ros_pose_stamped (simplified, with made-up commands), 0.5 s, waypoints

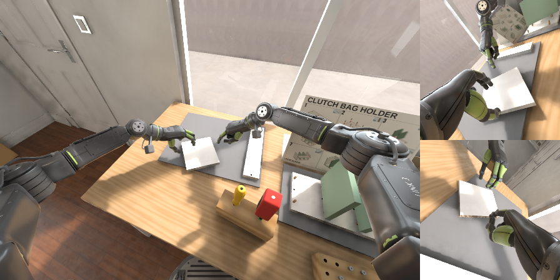R 580 -102 67, 0 1 -100, 34 94 1, 0, tips 33 78 94, 29 110 121, 5 41 64, -10 38 59, -22 38 55. L 551 109 77, 8 -31 -95, -42 85 -32, 56, tips 15 -11 124, 24 -82 125, 6 -82 125, -10 -40 67, -22 -39 60. Base. Head 0 47. Camera 104 1 607, 68 0 -74, 0 -100 0
right_pose: {position: {x: 0.5796, y: -0.1021, z: 0.0674}, orientation: {x: -0.171, y: -0.985, z: -0.004, w: 0.002}}
right_gripper: {position: 0.0000}
right_thumb: {thumb_x: 0.0329, thumb_y: 0.0779, thumb_z: 0.0943}
right_index: {index_x: 0.0287, index_y: 0.1098, index_z: 0.1213}
right_middle: {middle_x: 0.0051, middle_y: 0.0405, middle_z: 0.0641}
right_ring: {ring_x: -0.0096, ring_y: 0.0378, ring_z: 0.0587}
right_little: {little_x: -0.0218, little_y: 0.0377, little_z: 0.0547}
left_pose: {position: {x: 0.5509, y: 0.1089, z: 0.0769}, orientation: {x: -0.222, y: 0.961, z: -0.165, w: 0.005}}
left_gripper: {position: 0.0559}
left_thumb: {thumb_x: 0.0151, thumb_y: -0.0113, thumb_z: 0.1241}
left_index: {index_x: 0.0235, index_y: -0.0824, index_z: 0.1253}
left_middle: {middle_x: 0.0063, middle_y: -0.0820, middle_z: 0.1254}
left_ring: {ring_x: -0.0100, ring_y: -0.0404, ring_z: 0.0665}
left_little: {little_x: -0.0216, little_y: -0.0390, little_z: 0.0598}
base: {forward: 0.0000, left: 0.0000, turn_left: 0.000}
head: {pan: 0.001, tilt: 0.823}

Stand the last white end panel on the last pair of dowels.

right_pose: {position: {x: 0.5725, y: -0.0792, z: 0.0454}, orientation: {x: -0.172, y: -0.985, z: -0.004, w: 0.002}}
right_index: {index_x: 0.0287, index_y: 0.1095, index_z: 0.1218}
right_middle: {middle_x: 0.0051, middle_y: 0.0399, middle_z: 0.0648}
right_ring: {ring_x: -0.0096, ring_y: 0.0378, ring_z: 0.0585}
right_little: {little_x: -0.0218, little_y: 0.0380, little_z: 0.0549}
left_pose: {position: {x: 0.5578, y: 0.0864, z: 0.0574}, orientation: {x: -0.218, y: 0.963, z: -0.161, w: 0.006}}
left_gripper: {position: 0.0564}
left_thumb: {thumb_x: 0.0152, thumb_y: -0.0108, thumb_z: 0.1241}
left_index: {index_x: 0.0236, index_y: -0.0826, index_z: 0.1253}
left_middle: {middle_x: 0.0063, middle_y: -0.0825, middle_z: 0.1247}
left_ring: {ring_x: -0.0100, ring_y: -0.0404, ring_z: 0.0666}
left_little: {little_x: -0.0213, little_y: -0.0390, little_z: 0.0599}
base: {forward: 0.0000, left: -0.0002, turn_left: 0.001}
head: {pan: -0.001, tilt: 0.822}
